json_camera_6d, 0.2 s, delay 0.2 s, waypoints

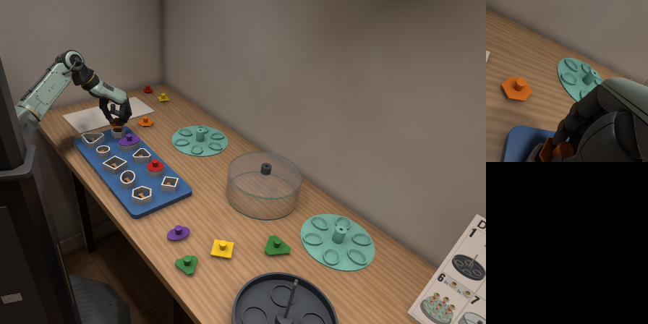R -474 -159 1380, -9 81 58, 96 -7 25, 11, tips 20 38 148, 31 69 150, 9 68 150, -13 51 67. Base. Camera 812, 10 -81 -58
{"arm": {"position": [-0.474, -0.159, 1.380], "rotation": [-0.248, -0.583, 0.774, 0.964, -0.073, 0.254], "gripper": 0.011, "thumb": [0.020, 0.038, 0.148], "index": [0.031, 0.069, 0.150], "middle": [0.009, 0.068, 0.150], "ring": [-0.013, 0.051, 0.067]}, "base": [0.000, 0.000, 0.000]}

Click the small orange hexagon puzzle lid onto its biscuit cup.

{"arm": {"position": [-0.477, -0.153, 1.386], "rotation": [-0.249, -0.585, 0.772, 0.963, -0.066, 0.260], "gripper": 0.000, "thumb": [0.021, 0.050, 0.145], "index": [0.030, 0.062, 0.148], "middle": [0.008, 0.061, 0.147], "ring": [-0.013, 0.051, 0.068]}, "base": [0.001, 0.000, 0.001]}
